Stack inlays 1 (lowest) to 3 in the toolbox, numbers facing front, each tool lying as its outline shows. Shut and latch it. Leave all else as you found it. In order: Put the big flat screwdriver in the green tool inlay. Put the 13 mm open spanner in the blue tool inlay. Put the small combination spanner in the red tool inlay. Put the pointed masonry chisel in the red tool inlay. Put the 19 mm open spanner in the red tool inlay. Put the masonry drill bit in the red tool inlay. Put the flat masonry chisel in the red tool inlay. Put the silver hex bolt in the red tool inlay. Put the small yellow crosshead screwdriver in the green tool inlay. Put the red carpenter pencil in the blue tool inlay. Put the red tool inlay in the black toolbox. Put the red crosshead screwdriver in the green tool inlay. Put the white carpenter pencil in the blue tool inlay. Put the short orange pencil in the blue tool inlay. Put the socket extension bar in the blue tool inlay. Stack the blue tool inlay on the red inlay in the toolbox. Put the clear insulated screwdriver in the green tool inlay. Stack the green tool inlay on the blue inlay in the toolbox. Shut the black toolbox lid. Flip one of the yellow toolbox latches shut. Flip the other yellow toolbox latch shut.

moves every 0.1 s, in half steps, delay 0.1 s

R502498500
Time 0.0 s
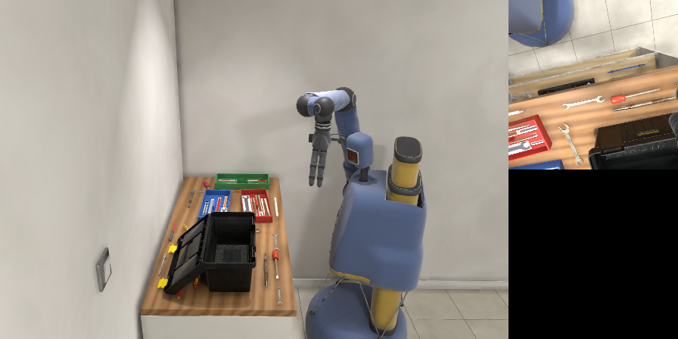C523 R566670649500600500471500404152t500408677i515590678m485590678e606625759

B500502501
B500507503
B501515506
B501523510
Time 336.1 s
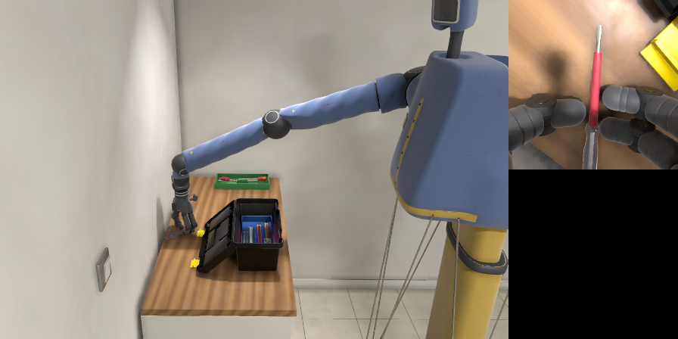C523 R423763686501600500567499426012t500482659i515517660m485517660e526630671

Re506528475
hold
Rt500499501
Rm500501501
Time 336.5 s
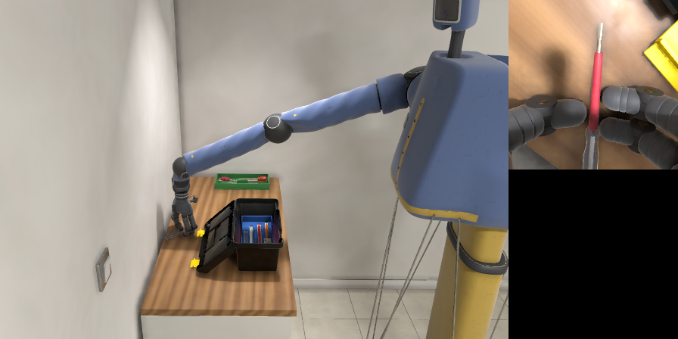C523 R423763686500600500567500426012t500482658i515517659m485517660e526632669

Rt500498501i500500501
R511498498
R511496498t500504501i500496501m500496501
R509496497
Ri500495500m500495500
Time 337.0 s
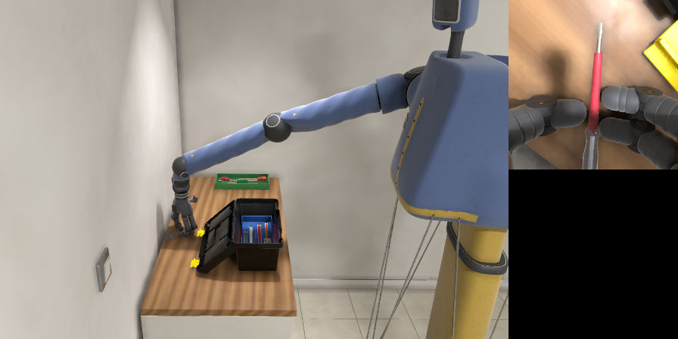C523 R423763686500600500567500426007t500485659i515514660m485514660e526631669

R511496498t500504500i500495500m500495500
Rt500499500i500495500m500495500
R511496498t500501499i500499499m500499499
Rt500504496i500497497m500497497
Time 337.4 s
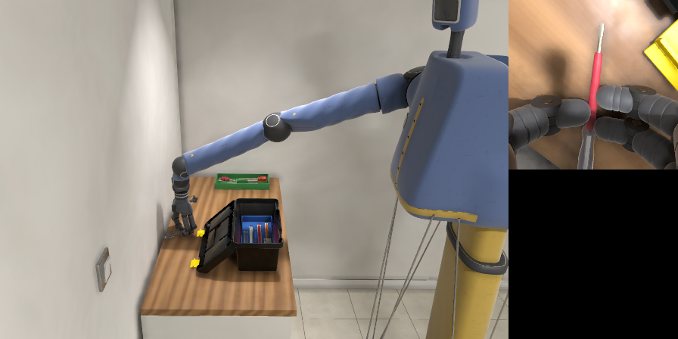C523 R423763686500600500567500426003t500485659i515511660m485511661e526631670

Rt500508495i500496497m500495497
R511494498i500495497m500495497
R511486498t500508497m500494498
R510474500t500506497i500496498m500495498
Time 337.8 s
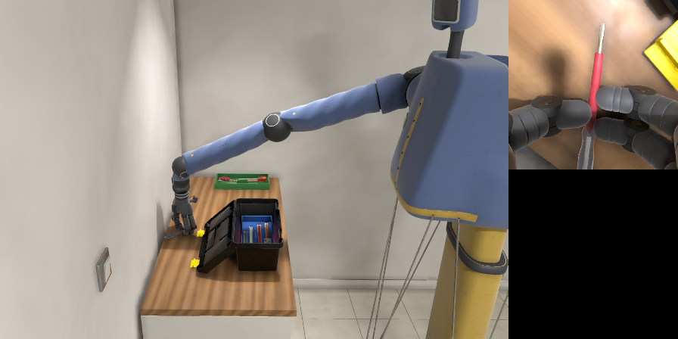C523 R423763686500600500567500426001t500487658i515511659m485511659e526630671

R510460500t500505498i500496499m500496499
R512450500m500496497
R511448498
R509456497
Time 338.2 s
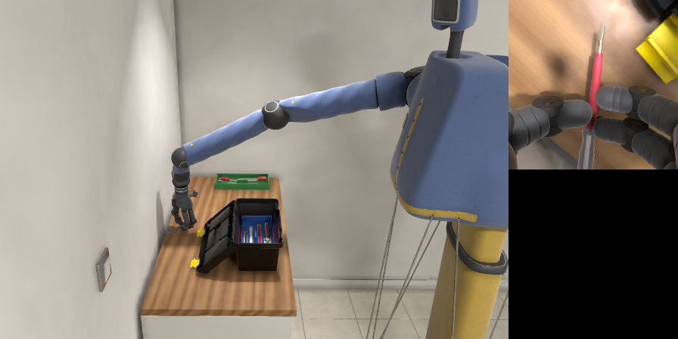C523 R423754686499600500567501426001t500488658i515511660m485511660e525619683

R509474497t500505497i500495497m500495498
hold
Rt500506497
hold
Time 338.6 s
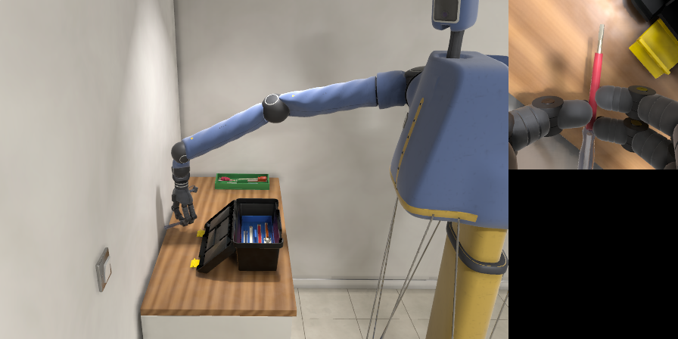C523 R424751686500600500567500426001t500487658i515511660m485511660e525616686

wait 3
R506496499
R506496499
hold
hold
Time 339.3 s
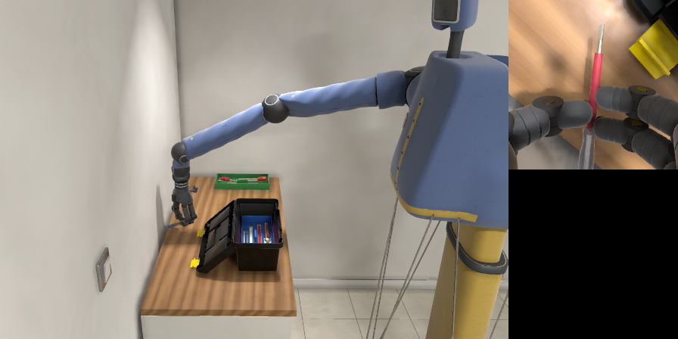C523 R424751686500600500567500426001t500488658i515511660m485511660e525616685

R518480487
R532464481500498500500
R538458515502484498500t500506496m500494496
R540462553503468494500i500494497
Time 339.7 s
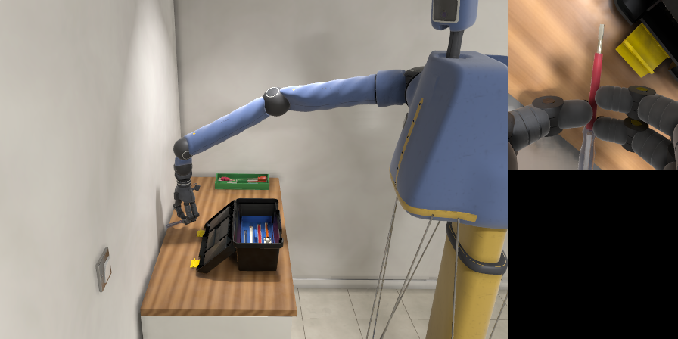C523 R429745686500600501571501429001t500488658i515511660m485511660e527608697

R541476582505456495500
R545490593505450495500
R546496599507448495500e520498550
R546496597509448495500e525510553
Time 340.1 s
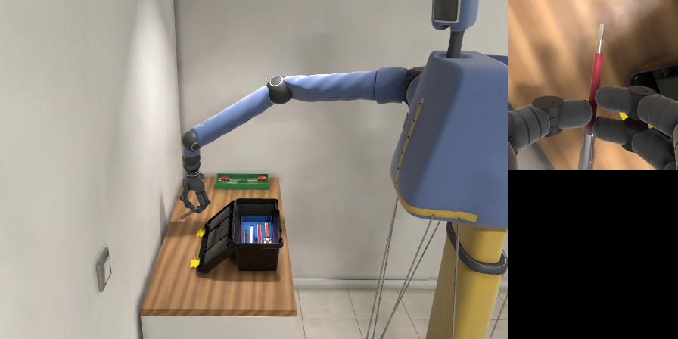C523 R438742706502600506592500460001t500488658i515511660m485511660e532601711

R546496597509448495500e533504554
R546494597509450497500e533502558
R546496597508450499500e536494561
R546496597508448499500e539488559
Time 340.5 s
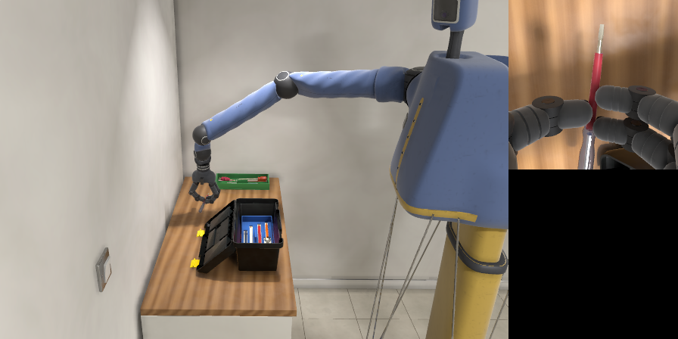C523 R448743729500599513600500499001t500488658i515511660m485511660e541599727

R545494595508448499500e548496563
R547496595508450501500e553500568
R546498597508450503500e559504571
R546496597508448503500e565502570
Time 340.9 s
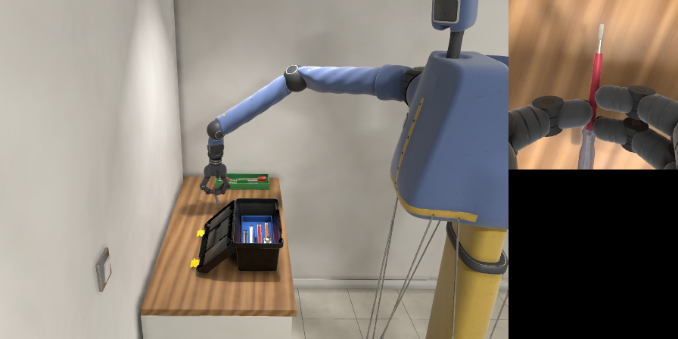C523 R457743751493598517592499538001t500488658i515511660m485511660e554596744

R548496597508448503500e575510572
R546494597507448505500e587524576
R546496597507448507500
R548496597507448507500e581508560
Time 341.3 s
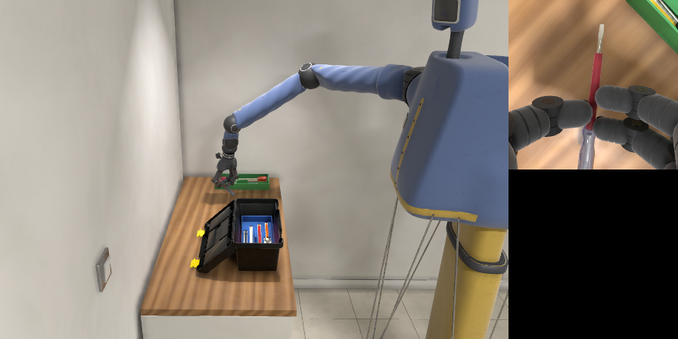C523 R466743771485597518573499568001t500488658i515511660m485511660e568597757

R546494597505450507500e582514554
R546496599505448507500
R546496599503448509500
R546494599503448509500
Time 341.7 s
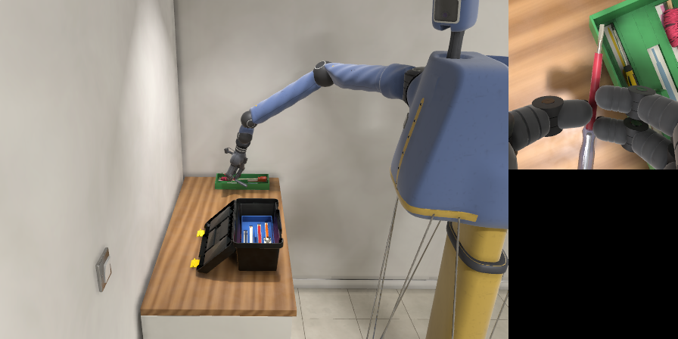C523 R477743796472595512536499593001t500488658i515511660m485511660e590596773

R544496597503450509500
R542496588501454508500
R533496568501464506500e506500501
R523494546501474506500e483488493
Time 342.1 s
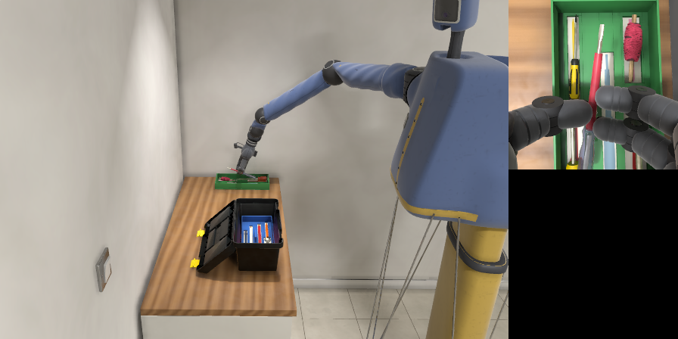C523 R485743815465594502502499600001t500488658i515511660m485511660e598595777

R511492520
hold
R502496498500500500500
hold
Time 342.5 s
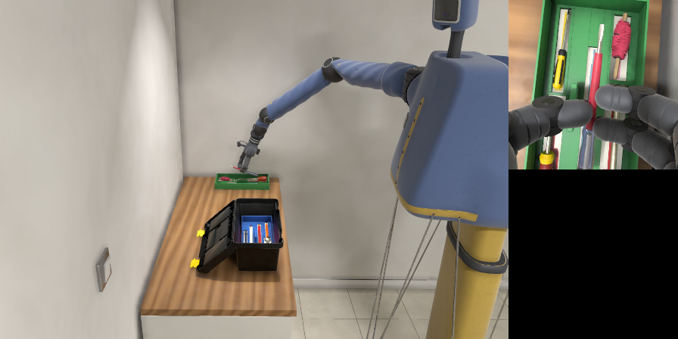C523 R486742819463593500497499600001t500488658i515511660m485511660e598593777

hold
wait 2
R501494496
R499494494
R499494494
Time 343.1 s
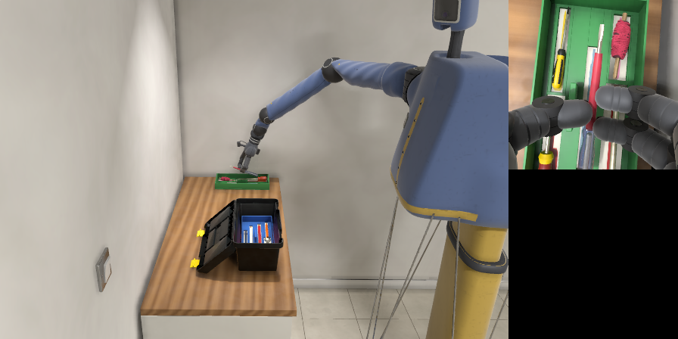C523 R486743819463593500497499600001t500488658i515511660m485511660e597593777

hold
hold
R502508498502498500500
R502520498502496502500
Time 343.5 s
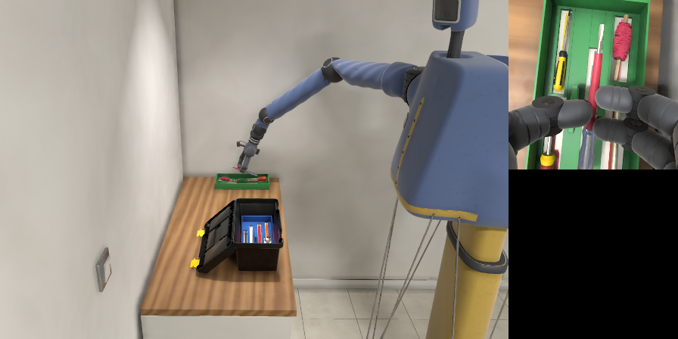C523 R486743818463593500496499600001t500488658i515511660m485511660e597594776

R503524496
R503522496
R503520496
R502520498
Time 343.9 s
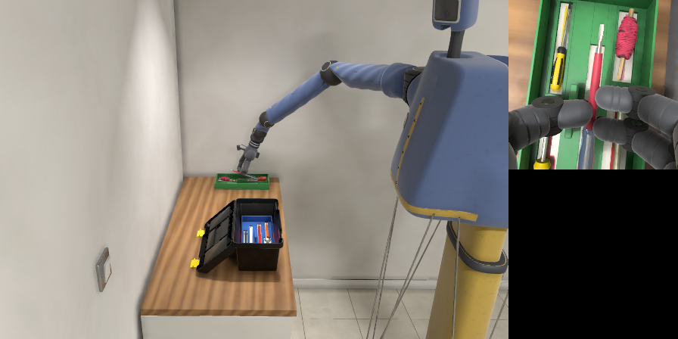C523 R486749818463593500495498600001t500488658i515511660m485511660e595598775

R500516498
R503514496
R502506498
R502498498
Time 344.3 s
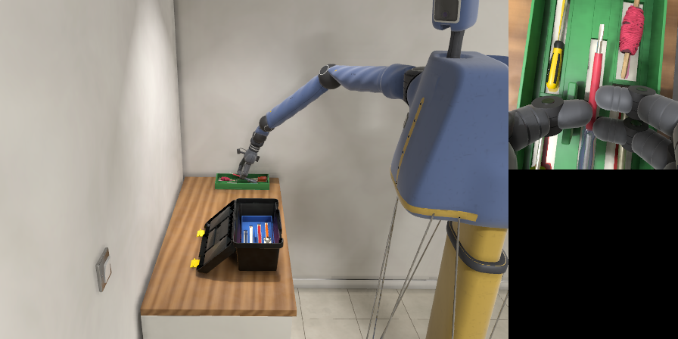C523 R486753818463593500495498600001t500488658i515511660m485511660e594601774

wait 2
R502496498
hold
R502496498
hold
R502496498
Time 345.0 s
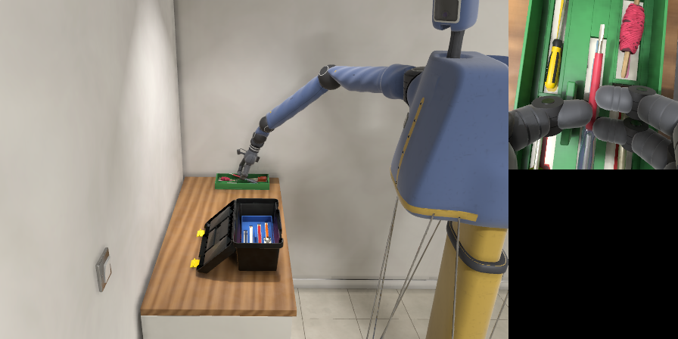C523 R486754818462593500495498600001t500488658i515511660m485511660e594601774

Rt500506497i500493496
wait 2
Rt500503498i500495496m500496497
Rt500502499i500497498m500497499
Rt500501500i500499500m500499500
Rt500499500i500501500m500501500
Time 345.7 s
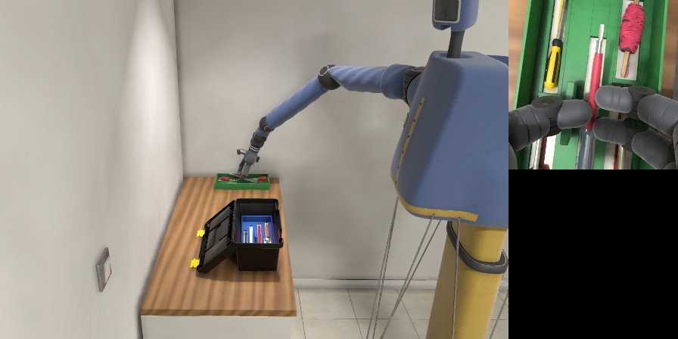C523 R486754818463593500495498600001t500487658i515511660m485511660e594601774

Rt500498500i500502500m500502500
Rt500497500i500504500m500504500
Rt500496500i500505500m500505500
hold
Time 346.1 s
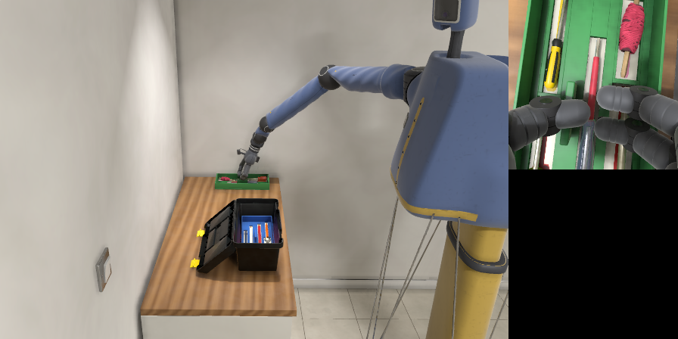C523 R486754818462593500495498600006t500485658i515514660m485513660e594601774

Rt500498500
hold
Rt500499500m500501500
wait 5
R503494496t500499501
hold
hold
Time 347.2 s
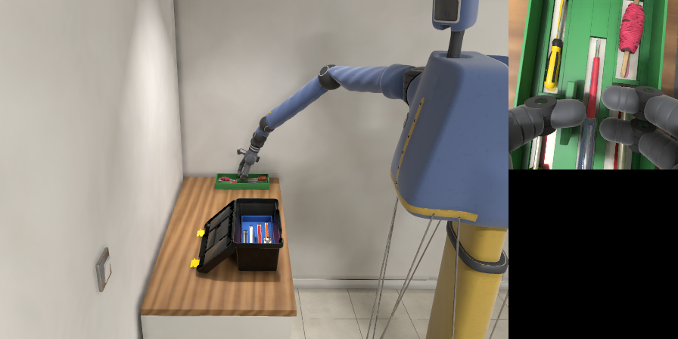C523 R486754818462593500495498600012t500482658i515517660m485517660e594601774

hold
R500478498
R498462498500500498500t500494500i500504500m500504500
R488458498500502490500t500486501i500513500m500512500
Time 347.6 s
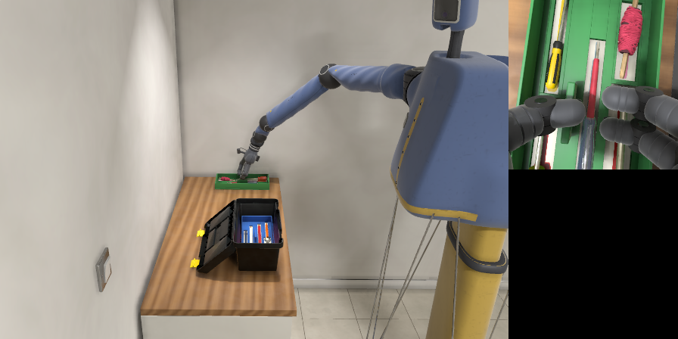C523 R485750818463593500495498600015t500480659i515517660m485518660e595599775

R476460498499504482500i500513500m500513500
R466464498500504478500
R467472501500504476500t500497500
R474476500499504482500t500499499
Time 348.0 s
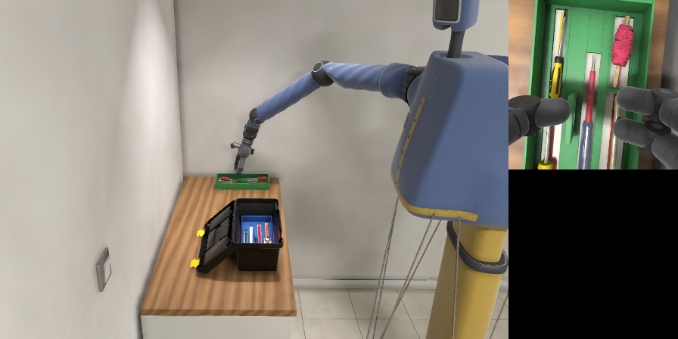C523 R479744819477597500498500600039t500468660i515530660m485530660e580597767

R484480497500504488500t500500499
R496488497501502492500
R500492498
hold
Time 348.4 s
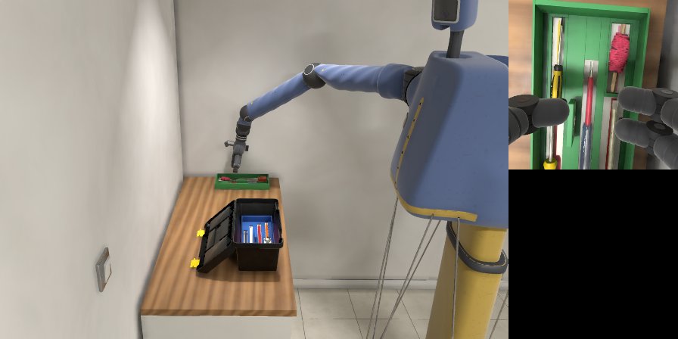C523 R477741819483598500499500600040t500468659i515530660m485531660e574597762

R503496496500500500500
R503494496
R502476498
R502454498
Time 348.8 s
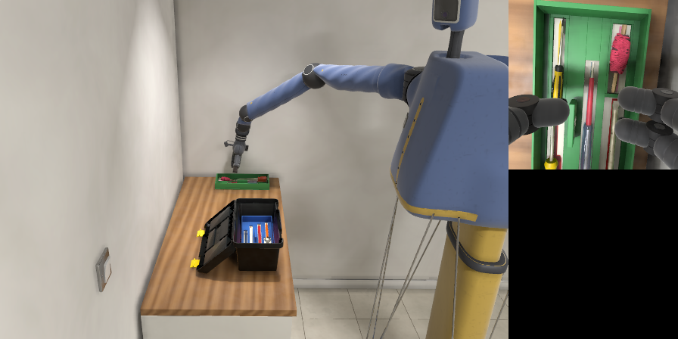C523 R477740819483599500499500600040t500468659i515530660m485531660e574596762

R503428496
R503412496
R502402498
R502400498
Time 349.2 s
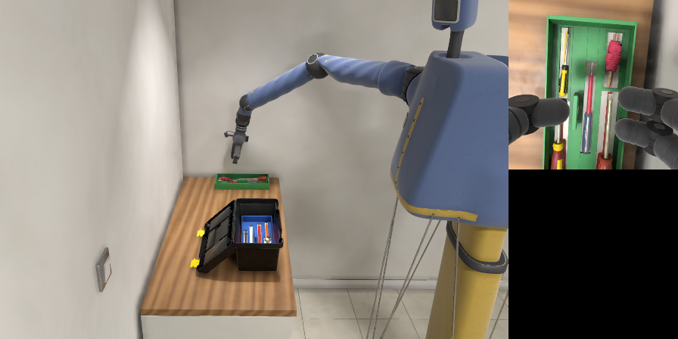C523 R477723819482598500499500600040t500468659i515530660m485531660e579583766

R502400498
R502400498
R501406496500502500500
R501436494500504500500
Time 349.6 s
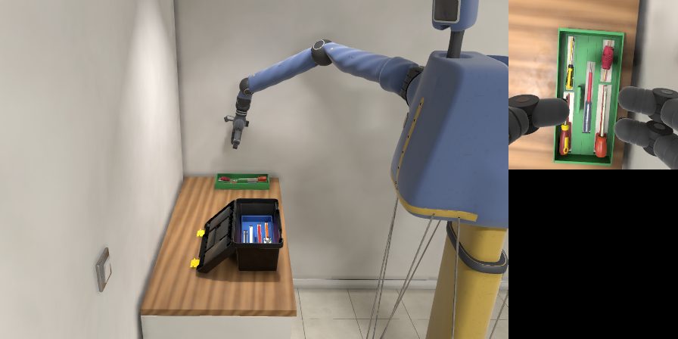C523 R477702819482598500500500600040t500468659i515530660m485531660e584569769

R501472494
hold
hold
R502496498
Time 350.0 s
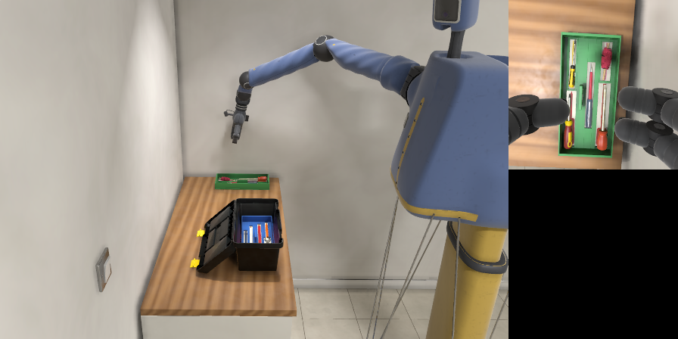C523 R477699818482598500501500600040t500468659i515530660m485531660e584568769

R505494497500502500500
R503496492500514500500
R502500490500528500500e496532501
R502504488500546500500e501548506
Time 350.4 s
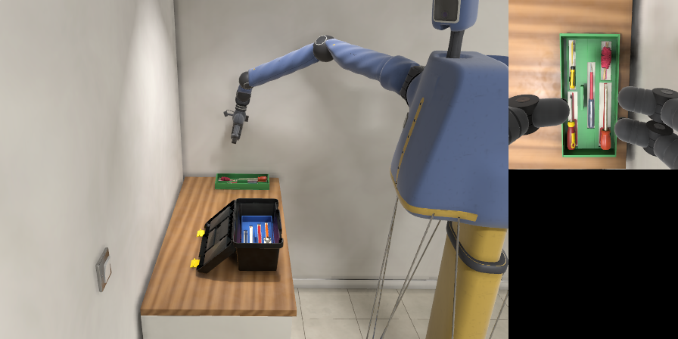C523 R476699818482598502512500599040t500468659i515530660m485531660e585569769

R506508489500558500500e497546504
R511512482498562498500e490548498
R518516477497564493500e485546495
R531524475493562491500e476538488
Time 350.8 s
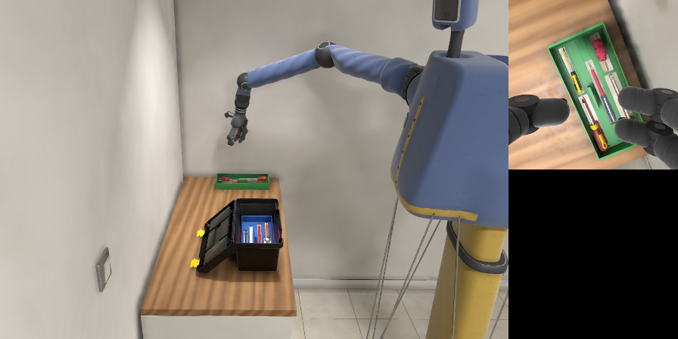C523 R479703815487599509556500583040t500468659i515530660m485531660e587577771

R538528470490558488500e472532487
R542528471488554488500e474536487
R541526472488550490500
R534520479489540494500
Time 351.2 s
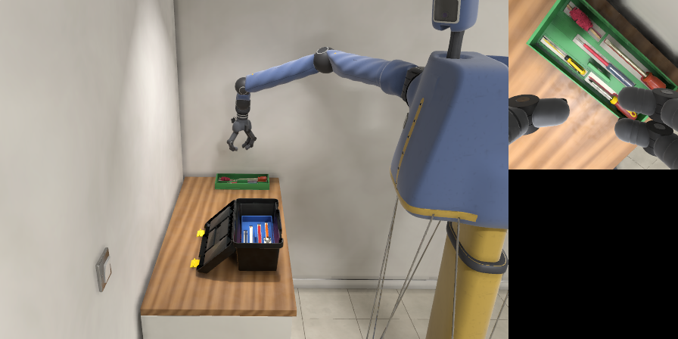C523 R487710809498600504586500552040t500468659i515530660m485531660e587582771

R523512486492528497500
R512504490496514497500
hold
hold
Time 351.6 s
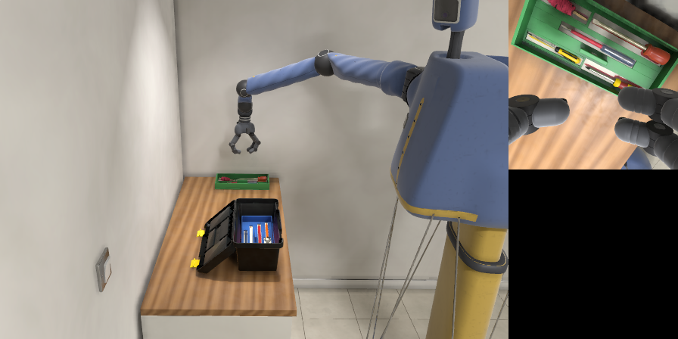C523 R490712807500600500592500540040t500468659i515530660m485531660e587584772

hold
Ri500501500
Rt500493507i500507507m500507507
Rt500478517i500526517m500525517
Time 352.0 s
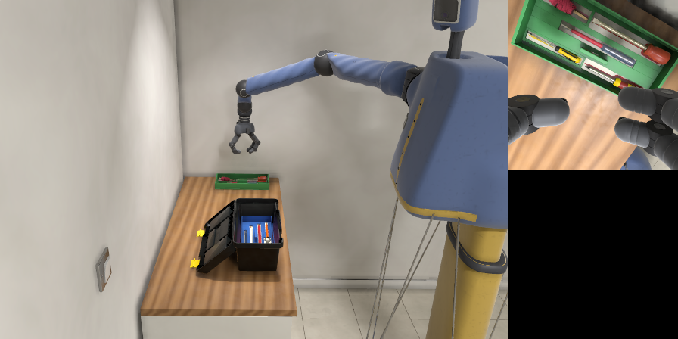C523 R490712807500600500592500540043t500466660i515532662m485532662e587584771

Rt500455519i500546518m500546518
Rt500455512i500549510m500549510
Rt500465501i500533501
Rt500482497i500515498m500515498
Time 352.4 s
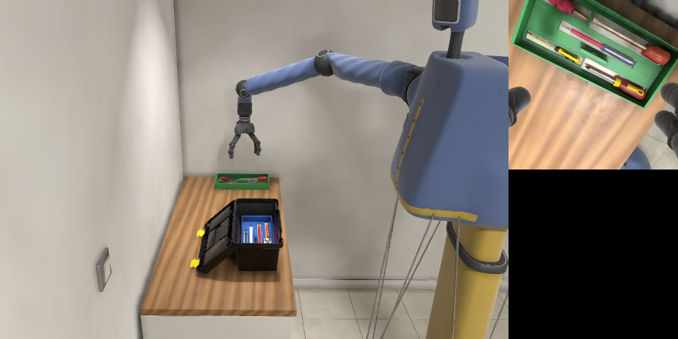C523 R490712807500600500592500540147t500416679i515586679m485586679e587584771

hold
hold
R504496499500514500500t500504500i500496500m500496500
R504496501498528502500t500512500i500488500m500488500
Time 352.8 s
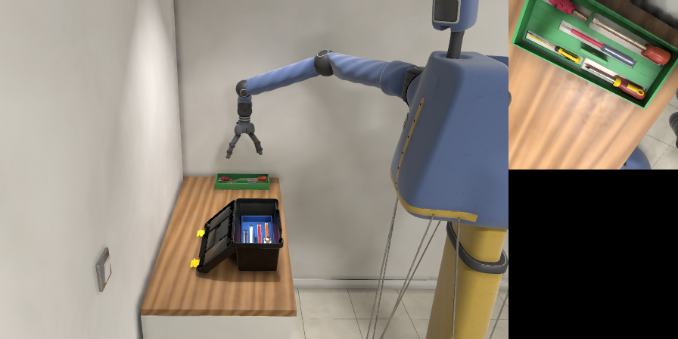C523 R490712807500600500593500536152t500409677i515589678m485589678e587585771

R504496501499542504500m500488500
R502494502499554504500t500510499i500490499m500489499
R504494503499560504500t500507500i500490500m500489500
R504496503499562504500t500506500i500489500m500488500
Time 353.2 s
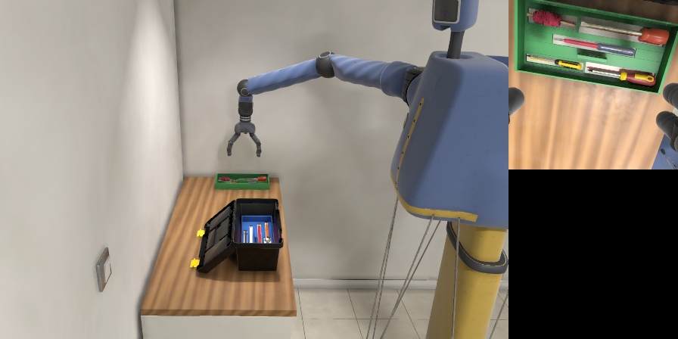C523 R490712808497600500600503498127t500424677i515574678m485573678e590588773

R504496503501562504500t500506500i500488500m500488500
R502496500501562504500t500507500i500489500m500488500
R504498501501562504500t500507500i500489500m500488500
R504496503501562504500t500508500i500488500m500488500e494514499
